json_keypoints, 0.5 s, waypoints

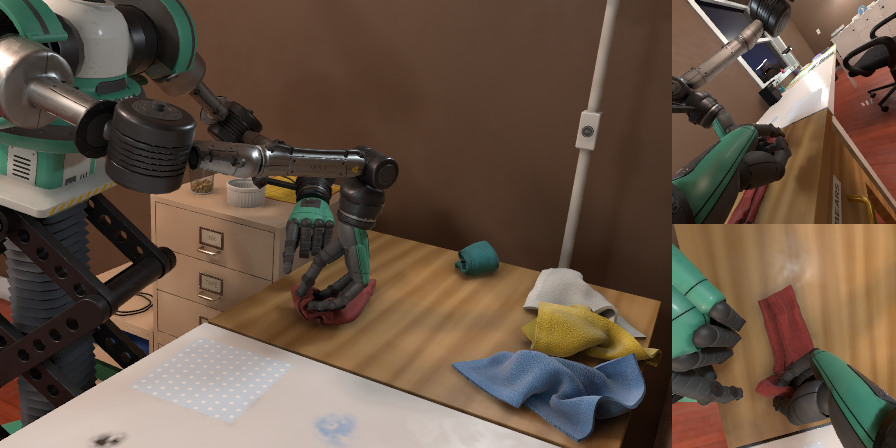R 487 -78 213, -67 -37 -64, 57 30 -76, 4, tips 15 38 124, 21 57 125, 3 57 125, -13 52 122, -28 54 109. L 439 21 205, 10 -43 -90, -21 87 -44, 0, tips 33 -78 95, 28 -110 121, 5 -41 64, -10 -37 59, -22 -38 54. Base. Camera 748 -1022 670, -22 92 -33, 97 25 7
{"right": {"points": [566.8, -33.4, 290.6, 479.6, -81.3, 222.4, 493.4, -74.1, 204.0], "thumb": [15.1, 37.8, 124.2], "index": [21.3, 57.0, 125.3], "middle": [3.5, 56.9, 124.6], "ring": [-12.6, 52.4, 121.8], "little": [-27.7, 54.3, 109.0]}, "left": {"points": [426.6, 72.4, 312.5, 436.8, 29.5, 200.4, 441.0, 12.1, 209.3], "thumb": [33.1, -78.1, 95.0], "index": [28.3, -109.9, 121.3], "middle": [5.1, -40.5, 64.2], "ring": [-9.5, -37.4, 58.9], "little": [-22.0, -37.9, 54.4]}, "base": [0.0, 0.0, 0.000]}

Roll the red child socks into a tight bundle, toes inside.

{"right": {"points": [573.1, -30.6, 293.4, 486.1, -78.5, 225.0, 499.8, -71.3, 206.7], "thumb": [15.1, 37.4, 124.6], "index": [20.8, 55.2, 124.9], "middle": [3.4, 56.9, 124.6], "ring": [-12.6, 52.1, 121.8], "little": [-27.6, 54.0, 109.0]}, "left": {"points": [428.3, 58.5, 315.4, 444.0, 17.4, 203.4, 450.5, 0.7, 212.2], "thumb": [33.3, -78.8, 95.1], "index": [28.4, -109.9, 121.3], "middle": [5.1, -40.5, 64.1], "ring": [-9.4, -37.8, 59.2], "little": [-21.8, -37.5, 54.7]}}
